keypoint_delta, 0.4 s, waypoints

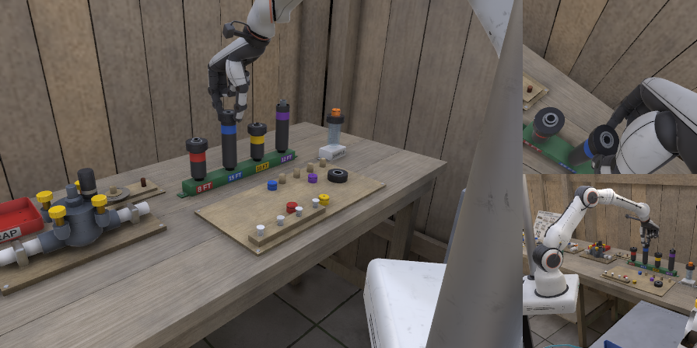R -82 246 938, 0 100 0, -69 0 72, 29, tips 22 32 177, 21 101 178, 9 63 99, -14 59 88, -31 58 79. Base. Camera 1218, 0 41 91, 100 -1 0

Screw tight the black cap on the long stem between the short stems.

R498499499506501495497501505t494496499i506504500m500500500r500500500l500500500 B500500500
